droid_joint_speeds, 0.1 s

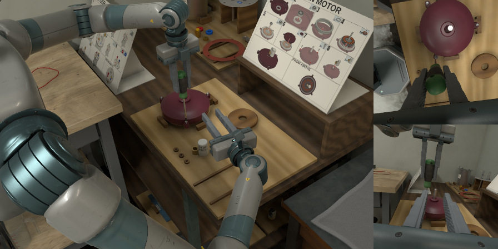R joints 27 23 -43 88 -60 43 -84, 600 62 201, 16 99 0, 99 -16 -1, 34. L joints 65 40 -66 104 -107 101 147, 599 228 220, 0 0 -100, 100 -1 0, 33. Torso joints 840. Base. Camera 50 -782 1055, 36 66 -66, 84 -54 -8

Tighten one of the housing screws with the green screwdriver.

[0.00, 0.00, 0.00, 0.00, 0.00, 0.00, 0.00, 0.74, -0.04, 0.02, -0.01, -0.05, -0.04, -0.06, -0.07, 1.00, 0.000, 0.000, 0.000, 0.00]
